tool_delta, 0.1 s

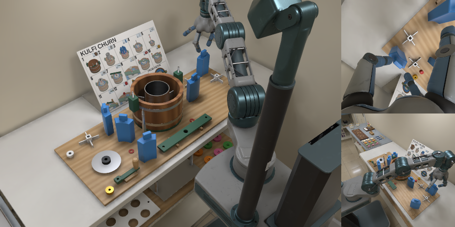R 163 863 1423, 0 100 0, -70 0 -71, 50, tips 0 -33 157, 123 0 138, 0 37 160, -124 0 138. Base. Camera 1039, 0 68 74, 100 0 0

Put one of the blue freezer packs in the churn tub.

R501499511500500503496t500500500i500500500m500496498r500500500 B500500500
